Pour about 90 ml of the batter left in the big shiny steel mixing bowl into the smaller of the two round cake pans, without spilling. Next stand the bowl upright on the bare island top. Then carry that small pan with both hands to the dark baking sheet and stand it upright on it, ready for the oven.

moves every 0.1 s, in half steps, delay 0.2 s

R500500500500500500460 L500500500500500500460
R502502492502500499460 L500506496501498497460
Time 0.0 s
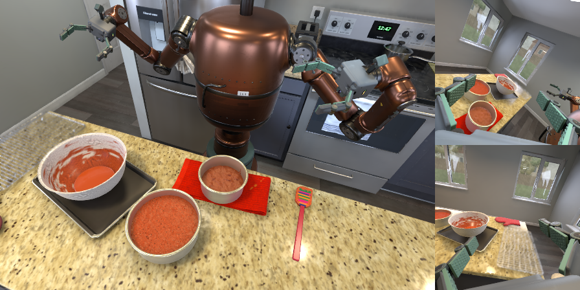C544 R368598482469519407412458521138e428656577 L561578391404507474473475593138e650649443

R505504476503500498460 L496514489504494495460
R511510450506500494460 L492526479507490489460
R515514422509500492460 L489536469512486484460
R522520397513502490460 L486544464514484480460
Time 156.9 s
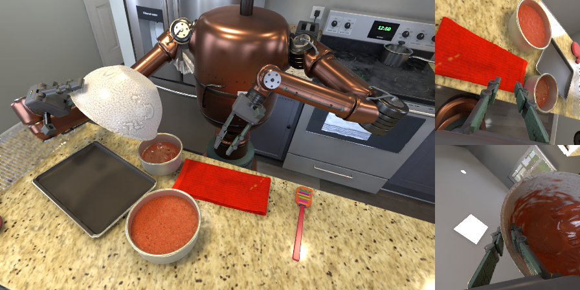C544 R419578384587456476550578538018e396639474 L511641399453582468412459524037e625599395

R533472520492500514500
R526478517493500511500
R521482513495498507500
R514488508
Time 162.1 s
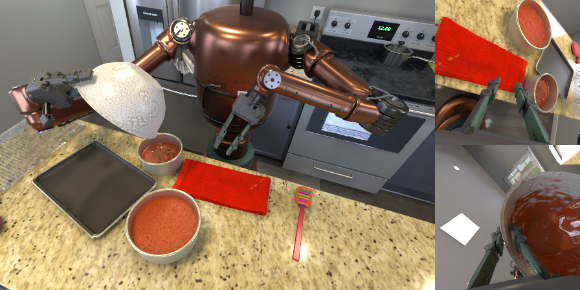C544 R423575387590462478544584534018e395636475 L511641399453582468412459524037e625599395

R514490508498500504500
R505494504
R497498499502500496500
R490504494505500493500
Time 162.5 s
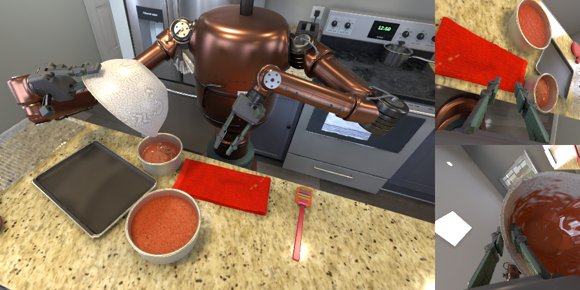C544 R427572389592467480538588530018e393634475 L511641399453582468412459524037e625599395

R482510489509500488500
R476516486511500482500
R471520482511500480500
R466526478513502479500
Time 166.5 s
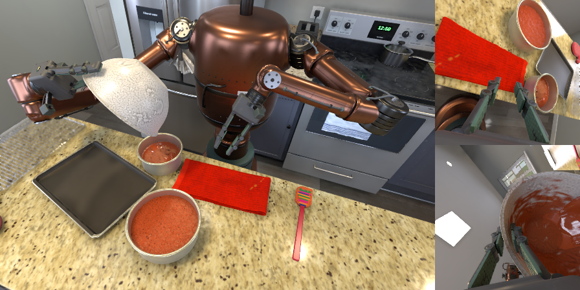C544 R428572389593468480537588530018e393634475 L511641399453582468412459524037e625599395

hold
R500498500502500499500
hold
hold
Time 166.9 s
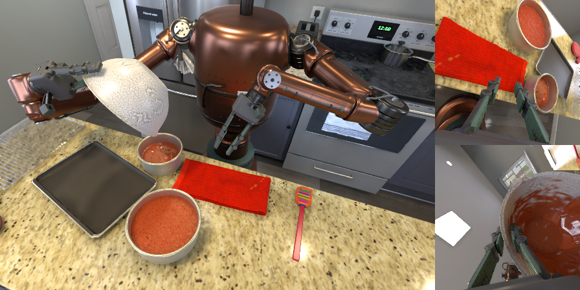C544 R428572390593468480537588530018e393634475 L511641399453582468412459524037e625599395

R499500498502500496500
R495504499505500493500
R487512494507500489500
R481520490510500485500
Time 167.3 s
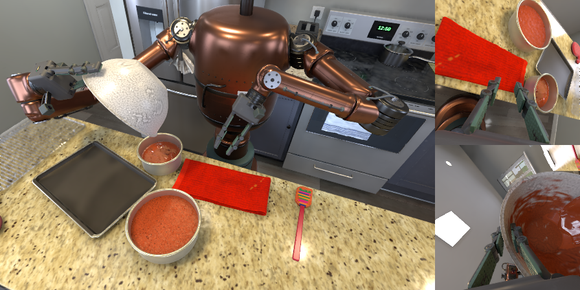C544 R427572389593468480537588530018e393634475 L511641399453582468412459524037e625599395

R473528485511500480500
R467536480514500476500
R463544475516500472500
R460546475518500471500
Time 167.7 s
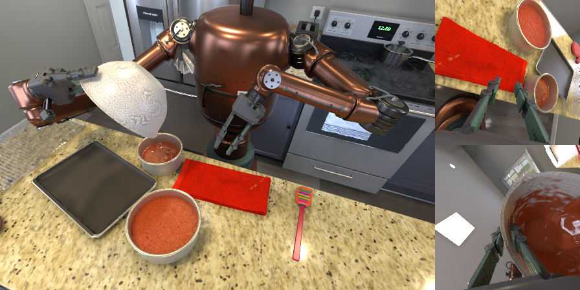C544 R424575388591464479542585533018e394636476 L511641399453582468412459524037e625599395

R457536474520500467500
R457524474522500466500
R460514475521500465500
R464512477521500465500
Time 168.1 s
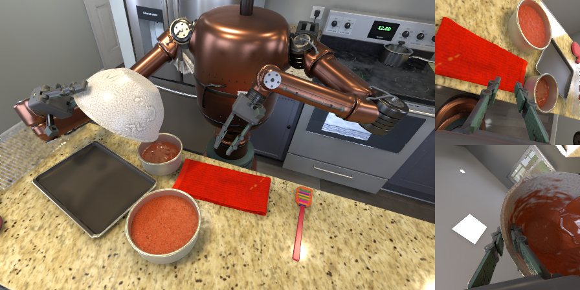C544 R417583383583451475555573541018e399642475 L511641399453582468412459524037e625599395

R467510480522502466500
R468508481520502467500
R475504484520500470500
R479504487518500471500
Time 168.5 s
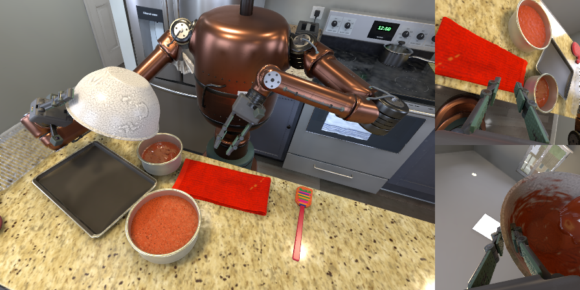C544 R411586379573440468567556548018e402647477 L511641399453582468412459524037e625599395

R485504490516500475500e519530510
R489504493513500479500e518526508
R493504495510500485500e514520504
R496500498507500489500
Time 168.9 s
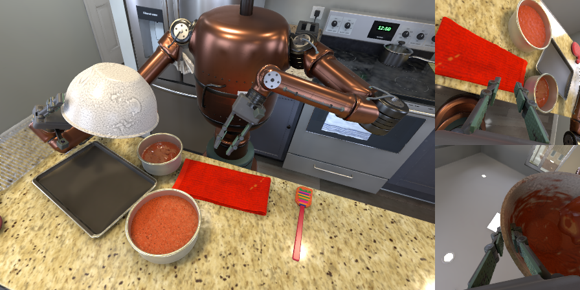C544 R407587377564433462574542553018e405651478 L511641399453582468412459524037e625599395

hold
R501496502501500497500
R505494504498500504500
R508492507493500508500
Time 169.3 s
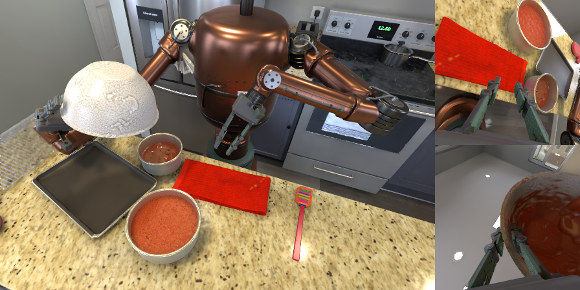C544 R406588377561432460576537554018e406653479 L511641399453582468412459524037e625599395

R513490506492500514500
R518490511491500517500
R521490513489500520500
R524490514487500521500
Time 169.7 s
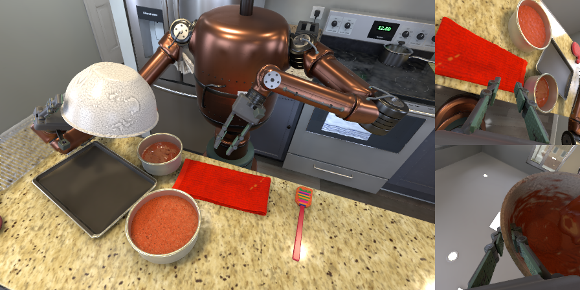C544 R408587378566434464573545552018e404650477 L511641399453582468412459524037e625599395

R528486516485500522500
R531486517485500522500
R532484519487500521500
R532486519487500521500
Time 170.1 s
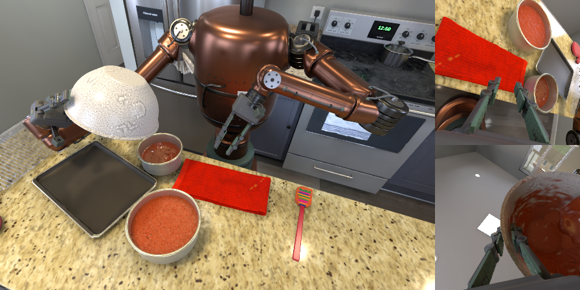C544 R411586380575442469565559547018e401646476 L511641399453582468412459524037e625599395

R529488518489500518500
R525492516492500514500
R519492512493500508500
R514494508496498505500
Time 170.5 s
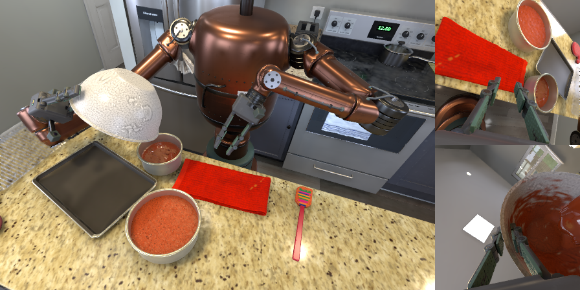C544 R416584383583450474556571542018e399643476 L511641399453582468412459524037e625599395

R505496504500498500500
R499498498502500496500
R493498495507500492500
R486500492509500488500
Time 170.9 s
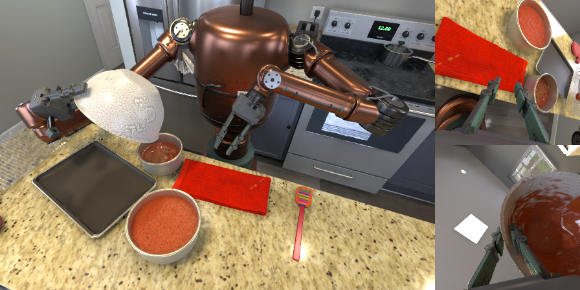C544 R418583384585453476553575540018e398642475 L511641399453582468412459524037e625599395

R482502489511500482500
R479504487511500480500
R478504485514500476500
R475506484516500475500
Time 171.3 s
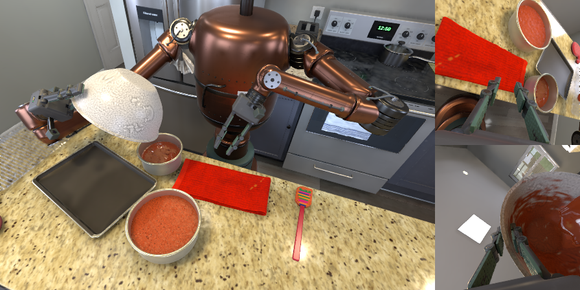C544 R416584383582449474557570543018e399643475 L511641399453582468412459524037e625599395

R475508484517502474500
R473508485517502474500
R475506484517500474500
R479504487517500474500
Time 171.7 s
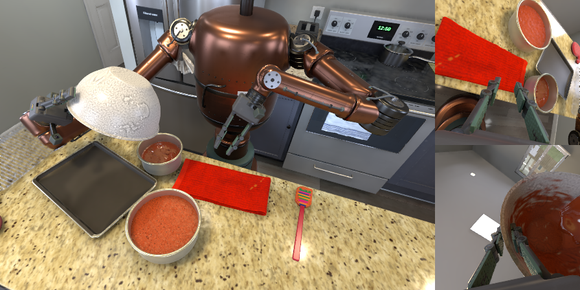C544 R412585380575442469565559547018e401647476 L511641399453582468412459524037e625599395

R481504488516500475500
R485506490514500476500
R487504494511500480500
R492504493511500482500
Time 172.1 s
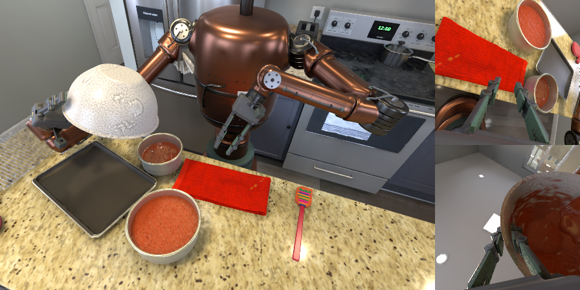C544 R408586378568436465571548551018e403649477 L511641399453582468412459524037e625599395

R495500496510500485500
R497498499
hold
R501496502502500499500
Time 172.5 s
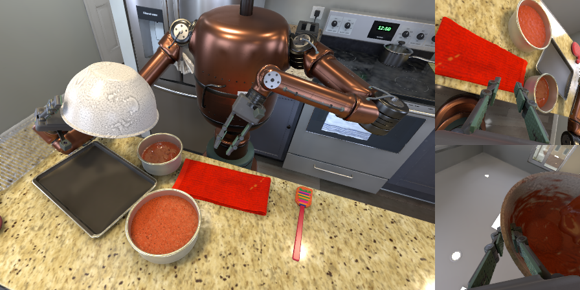C544 R407588377562432461576537554018e405653479 L511641399453582468412459524037e625599395

R504496502499500503500
R506494503497500506500
R510492506494500510500
R513490506491500512500
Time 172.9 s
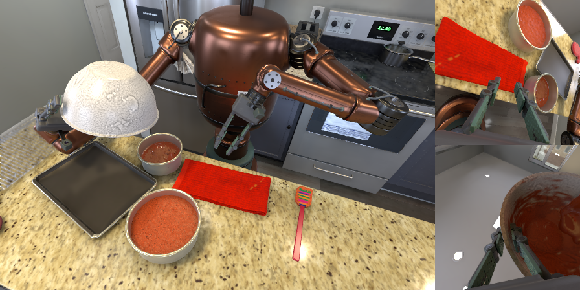C544 R407587377562432461575539554018e405652479 L511641399453582468412459524037e625599395

R517490509490500515500
R520490511489500518500
R524490514489500520500
R525486516487500521500
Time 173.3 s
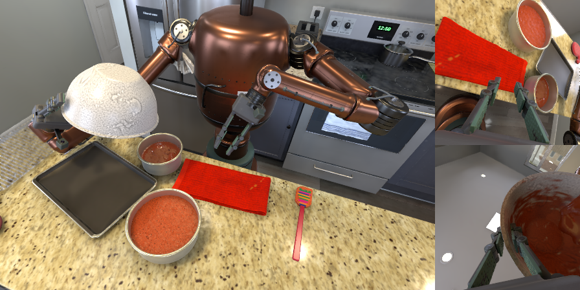C544 R408587378569436465571549551018e403648477 L511641399453582468412459524037e625599395

R528486516487500521500
R528486516488500519500
R528488516489500518500
R526490517490500515500
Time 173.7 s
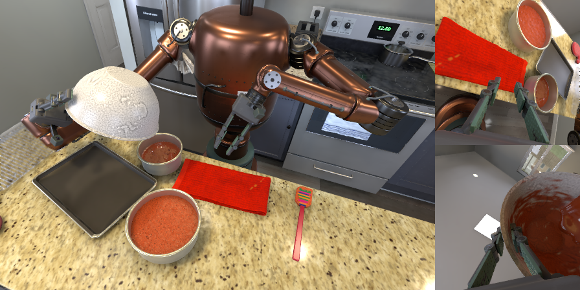C544 R413585381577444471563562546018e400644476 L511641399453582468412459524037e625599395

R522490515492500514500
R521492513493500511500
R517494509495500507500
R513496506498498504500
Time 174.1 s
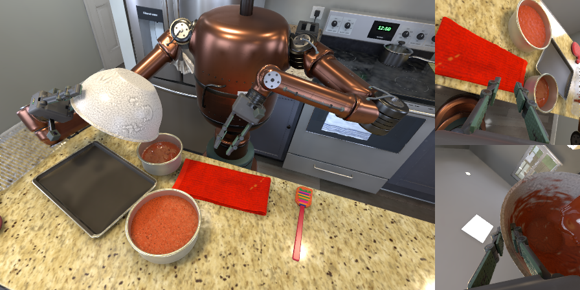C544 R417584383583451474556572541018e398642476 L511641399453582468412459524037e625599395

hold
hold
hold
hold
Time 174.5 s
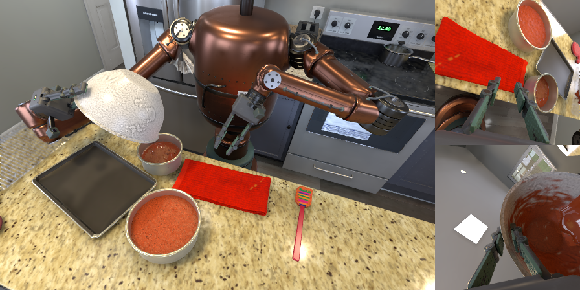C544 R418583384585453476553575540018e398642476 L511641399453582468412459524037e625599395

hold
hold
hold
hold
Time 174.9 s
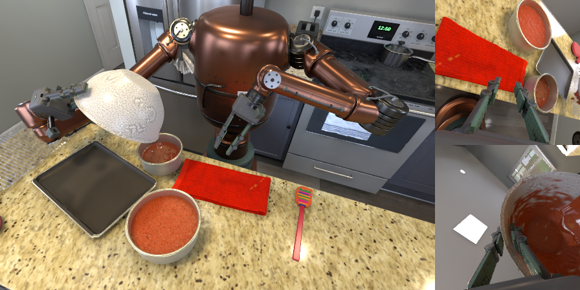C544 R418583384585453476553575540018e398642476 L511641399453582468412459524037e625599395

hold
R501498502502502499500
hold
hold
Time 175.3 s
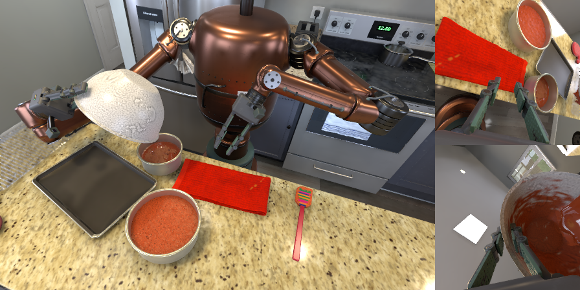C544 R418583384585453476553575540018e398642476 L511641399453582468412459524037e625599395

hold
hold
hold
hold
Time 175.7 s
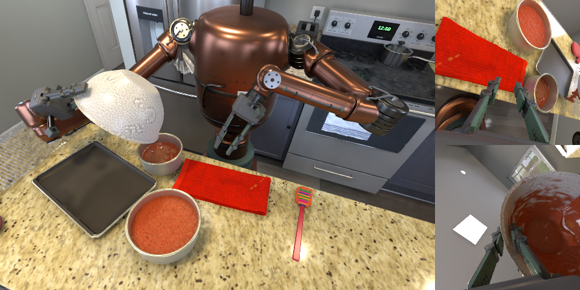C544 R418583384585454475552576539018e398642476 L511641399453582468412459524037e625599395

hold
hold
hold
hold
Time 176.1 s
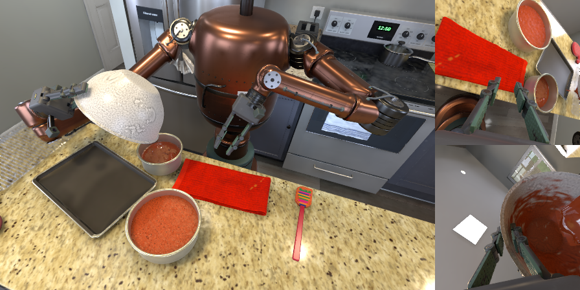C544 R418583384585454475552576539018e398642476 L511641399453582468412459524037e625599395

hold
hold
hold
hold
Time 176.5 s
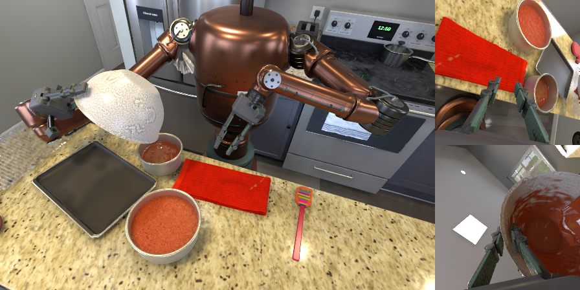C544 R418583384585454475552576539018e398642476 L511641399453582468412459524037e625599395

hold
hold
hold
hold
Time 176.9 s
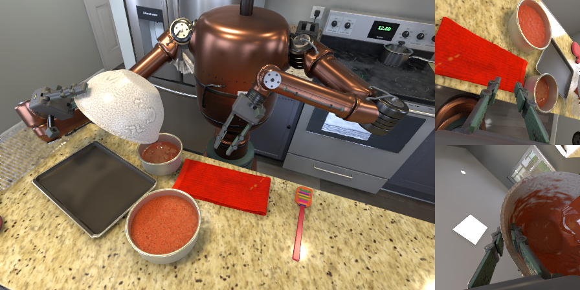C544 R418583384585454475552576539018e398642476 L511641399453582468412459524037e625599395

hold
hold
hold
R497496499501500495500
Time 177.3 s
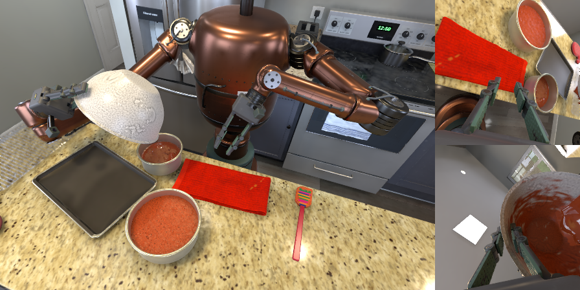C544 R418583384585454475552576539018e398642476 L511641399453582468412459524037e625599395

R495496499503500494500
R491498496506500490500
R489500493509500488500
R482502489511500482500
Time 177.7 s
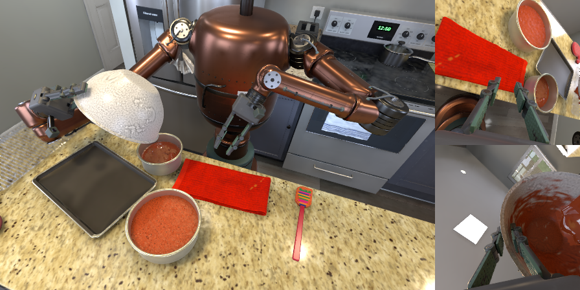C544 R418583384585453475553575539018e398642476 L511641399453582468412459524037e625599395

R479504487511500480500
R475504484515500478500
R475506484516500475500
R475508484517500474500
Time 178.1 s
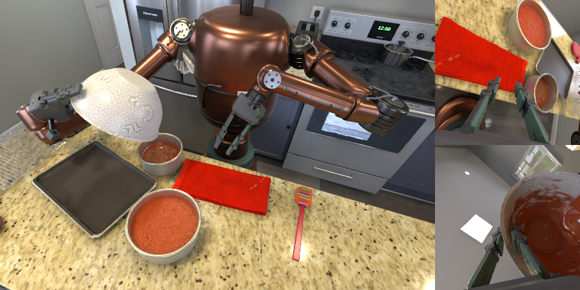C544 R415584382581448473559568543018e399644476 L511641399453582468412459524037e625599395

R475508484516500472500
R475508484518500471500
R478506485518500471500
R479506487518500471500
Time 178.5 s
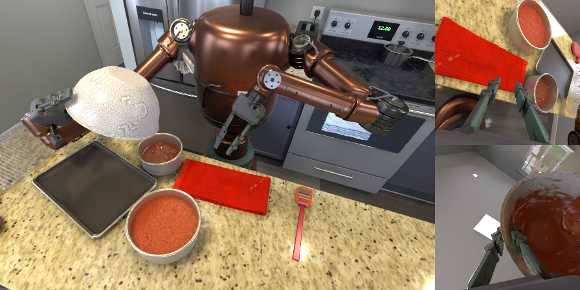C544 R411586380573440468567556548018e402647477 L511641399453582468412459524037e625599395

R482504489516500472500
R485504490516500475500
R489504493515500478500
R490502494512500481500e517522509
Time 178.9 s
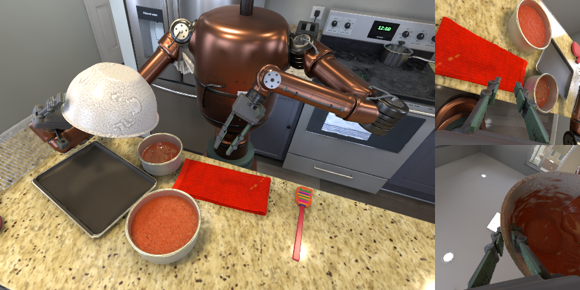C544 R407587377564433463574541553018e404652479 L511641399453582468412459524037e625599395

R494500497511500482500e516522507
R496498498508500486500
R499498498
hold
